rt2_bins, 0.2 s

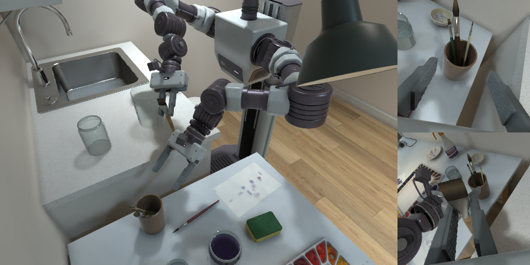R 547 243 1080, 48 67 -56, 73 -67 -17, 19. L 612 352 949, 77 19 -61, 26 -97 3, 80. Camera 745 780 1522, -37 -64 -67, -86 51 -1

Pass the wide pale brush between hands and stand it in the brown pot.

0 128 128 128 128 128 128 255 134 131 106 132 126 128 0
